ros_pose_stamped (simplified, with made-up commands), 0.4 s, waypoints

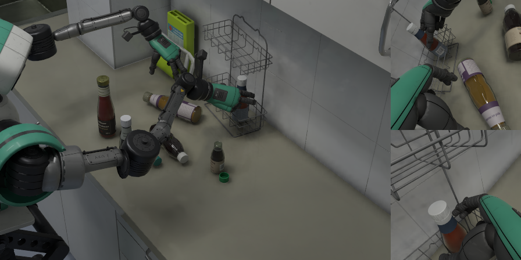R 805 -74 122, 74 35 -58, 43 -90 1, 71, tips 15 6 124, 24 89 126, 7 94 125, -10 41 61, -22 40 55. L 678 149 121, 1 3 -100, -40 92 3, 95, tips 15 8 124, 23 -102 126, 6 -102 125, -10 -40 66, -21 -39 59. Camera -303 -1362 1287, 47 64 -61, 81 -58 1
right_pose: {position: {x: 0.8048, y: -0.0738, z: 0.1223}, orientation: {x: -0.866, y: -0.198, z: -0.449, w: 0.098}}
right_gripper: {position: 0.0705}
right_thumb: {thumb_x: 0.0153, thumb_y: 0.0062, thumb_z: 0.1244}
right_index: {index_x: 0.0242, index_y: 0.0893, index_z: 0.1255}
right_middle: {middle_x: 0.0068, middle_y: 0.0941, middle_z: 0.1252}
right_ring: {ring_x: -0.0099, ring_y: 0.0412, ring_z: 0.0612}
right_little: {little_x: -0.0215, little_y: 0.0401, little_z: 0.0553}
left_pose: {position: {x: 0.6779, y: 0.1488, z: 0.1209}, orientation: {x: -0.204, y: 0.979, z: 0.016, w: 0.010}}
left_gripper: {position: 0.0955}
left_thumb: {thumb_x: 0.0152, thumb_y: 0.0084, thumb_z: 0.1242}
left_index: {index_x: 0.0235, index_y: -0.1018, index_z: 0.1256}
left_middle: {middle_x: 0.0062, middle_y: -0.1023, middle_z: 0.1252}
left_ring: {ring_x: -0.0100, ring_y: -0.0401, ring_z: 0.0661}
left_little: {little_x: -0.0212, little_y: -0.0391, little_z: 0.0593}

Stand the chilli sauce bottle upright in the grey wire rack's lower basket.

right_pose: {position: {x: 0.7559, y: -0.0984, z: 0.1635}, orientation: {x: -0.866, y: -0.197, z: -0.449, w: 0.099}}
right_gripper: {position: 0.0714}
right_thumb: {thumb_x: 0.0149, thumb_y: 0.0034, thumb_z: 0.1243}
right_index: {index_x: 0.0237, index_y: 0.0894, index_z: 0.1256}
right_middle: {middle_x: 0.0063, middle_y: 0.0903, middle_z: 0.1252}
right_ring: {ring_x: -0.0099, ring_y: 0.0411, ring_z: 0.0640}
right_little: {little_x: -0.0215, little_y: 0.0400, little_z: 0.0581}
left_pose: {position: {x: 0.6912, y: 0.1315, z: 0.0967}, orientation: {x: -0.204, y: 0.978, z: 0.035, w: 0.029}}
left_gripper: {position: 0.0950}
left_thumb: {thumb_x: 0.0153, thumb_y: 0.0083, thumb_z: 0.1242}
left_index: {index_x: 0.0234, index_y: -0.1018, index_z: 0.1256}
left_middle: {middle_x: 0.0060, middle_y: -0.1030, middle_z: 0.1251}
left_ring: {ring_x: -0.0100, ring_y: -0.0402, ring_z: 0.0662}
left_little: {little_x: -0.0209, little_y: -0.0391, little_z: 0.0593}
